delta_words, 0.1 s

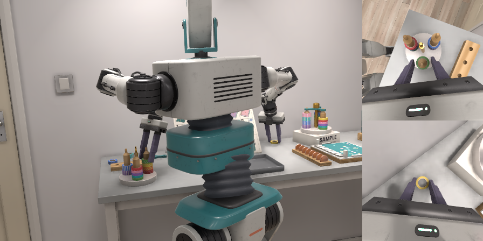R 485 491 1883, 19 94 29, 83 0 -56, 43. L -168 424 1433, -26 94 -23, -66 0 75, 57. Base. Camera 509, -1 19 98, 100 5 0

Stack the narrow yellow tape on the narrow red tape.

R up 2 tipaway 0 close 13 L up 2 tipaway 0 B500500500
